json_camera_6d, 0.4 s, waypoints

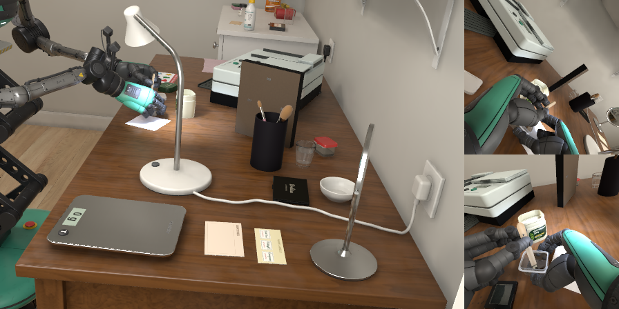R -235 -136 1510, 16 38 91, 95 18 -25, 32, tips 15 21 124, 24 67 125, 7 68 125, -10 43 56, -22 42 51. L -234 -211 1494, 50 51 -70, -83 6 -55, 0, tips 15 -41 124, 24 -53 125, 6 -53 125, -11 -43 56, -22 -42 51. Base. Camera 529, 9 -91 -41
{"right": {"position": [-0.235, -0.136, 1.510], "rotation": [0.261, -0.905, 0.336, 0.951, 0.182, -0.249], "gripper": 0.032, "thumb": [0.015, 0.021, 0.124], "index": [0.024, 0.067, 0.125], "middle": [0.007, 0.068, 0.125], "ring": [-0.010, 0.043, 0.056], "little": [-0.022, 0.042, 0.051]}, "left": {"position": [-0.234, -0.211, 1.494], "rotation": [0.241, -0.859, -0.452, -0.830, 0.058, -0.554], "gripper": 0.000, "thumb": [0.015, -0.041, 0.124], "index": [0.024, -0.053, 0.125], "middle": [0.006, -0.053, 0.125], "ring": [-0.011, -0.043, 0.056], "little": [-0.022, -0.042, 0.051]}, "base": [0.000, 0.000, 0.000]}

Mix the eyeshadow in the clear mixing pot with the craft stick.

{"right": {"position": [-0.235, -0.136, 1.510], "rotation": [0.260, -0.905, 0.336, 0.951, 0.181, -0.249], "gripper": 0.018, "thumb": [0.016, 0.042, 0.119], "index": [0.023, 0.058, 0.123], "middle": [0.006, 0.059, 0.121], "ring": [-0.010, 0.042, 0.056], "little": [-0.021, 0.042, 0.051]}, "left": {"position": [-0.230, -0.211, 1.501], "rotation": [0.167, -0.816, -0.554, -0.847, 0.169, -0.504], "gripper": 0.000, "thumb": [0.017, -0.058, 0.118], "index": [0.022, -0.046, 0.122], "middle": [0.006, -0.046, 0.121], "ring": [-0.010, -0.042, 0.056], "little": [-0.022, -0.042, 0.051]}, "base": [0.000, 0.000, 0.000]}
